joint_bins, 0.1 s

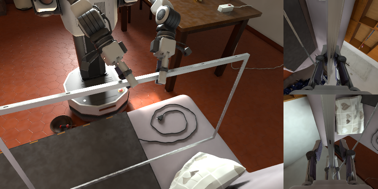R joints 130 -11 51 -148 31 75, 842 -63 1020, 71 31 -63, -67 2 -74, 43. L joints 124 -11 42 38 -37 -112, 855 43 1011, 67 -41 -62, 67 -2 74, 12. Torso joints 469. Camera 1262 -254 1465, -59 33 -73, 43 90 7

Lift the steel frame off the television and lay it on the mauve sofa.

134 128 136 132 127 124 121 128 128 128 128 128 128 17 128
